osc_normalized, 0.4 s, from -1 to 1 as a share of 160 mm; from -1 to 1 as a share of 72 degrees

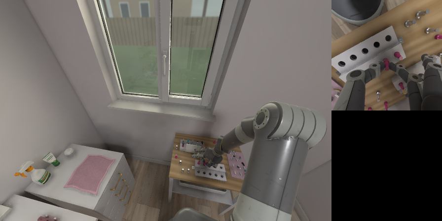R 517 50 71, 7 18 -98, 34 92 19, 7, tips 0 -16 175, 30 99 175, 0 14 177, -30 103 173. Base. Camera 20 187 891, 74 28 -62, 35 -94 0

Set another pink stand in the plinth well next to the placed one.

[-0.001, -0.010, -0.047, -0.005, 0.002, 0.000, 1.00, 0.000, 0.000, 0.000, 0.000, 0.000, 0.000, 0.000, 0.000, 0.000, 0.000, 0.000, 0.000, 0.000, 0.000, 0.000]
